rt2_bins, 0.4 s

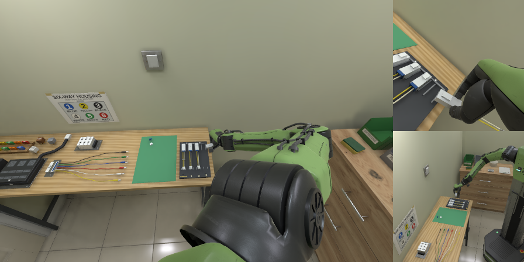R 334 -562 866, 11 -10 -99, 77 -62 15, 5, tips 16 33 124, 16 62 125, 7 45 63, -10 43 56. Head -55 48. Camera 95 -65 1578, 38 -55 -74, -82 -57 0

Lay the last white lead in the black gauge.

0 132 124 126 131 122 70 255 128 128 128 128 128 128 128 128 128 128 128 128 128 128
